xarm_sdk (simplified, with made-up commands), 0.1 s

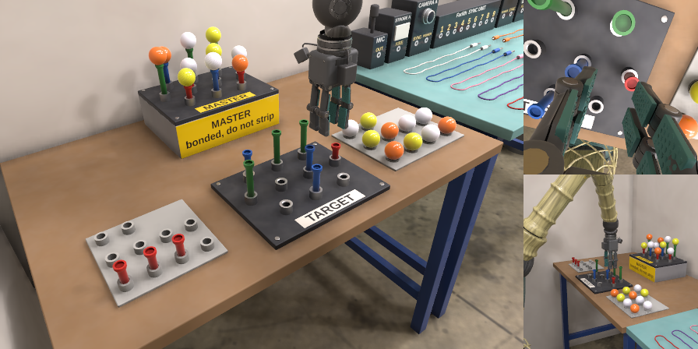R 637 -196 127, 1 1 -100, -29 -96 -1, 40. Camera 257 475 514, 54 -63 -56, -78 -63 -4
arm.set_servo_cartesian([637.4, -195.9, 126.9, -179.6, -0.3, -16.8])
arm.set_gripper_position(300)

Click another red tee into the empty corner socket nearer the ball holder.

arm.set_servo_cartesian([644.8, -146.4, 138.0, -179.7, -0.1, -16.8])
